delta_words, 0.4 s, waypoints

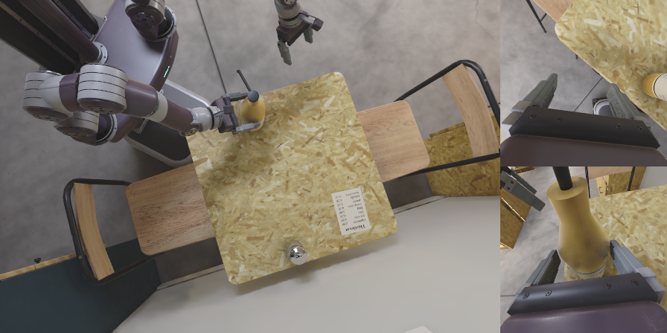R -3 979 293, 79 53 31, 36 0 -93, 94. L 157 976 499, 29 92 -28, -68 -1 -73, 94. Camera 1855, 0 99 11, 100 0 0

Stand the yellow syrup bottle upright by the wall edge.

R right 25 down 2 away 10 tipaway 0 L near 1
